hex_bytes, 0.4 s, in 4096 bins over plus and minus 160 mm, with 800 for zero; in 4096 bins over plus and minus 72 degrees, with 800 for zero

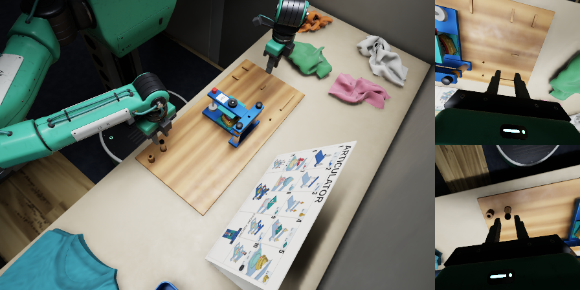R -127 718 430, 0 100 -1, 64 1 77, 31. L 242 658 698, 0 100 0, 62 0 78, 31. Base. Camera 1612, 6 87 49, 100 -7 0

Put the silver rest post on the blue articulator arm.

800800800800800800B848B69F2824800800800B82800800800
